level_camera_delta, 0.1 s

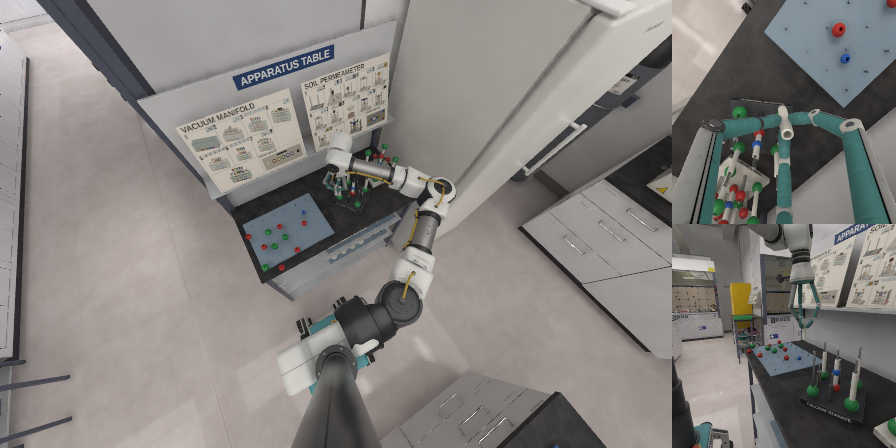R -1 883 620, -5 100 8, -66 -9 74, 8, tips 0 -9 199, 11 6 199, -8 5 199. Base. Camera 1110, 0 90 44, 100 0 0

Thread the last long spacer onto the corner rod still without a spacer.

R565489514499500499492t500510497i485491494m514493494 B500500500
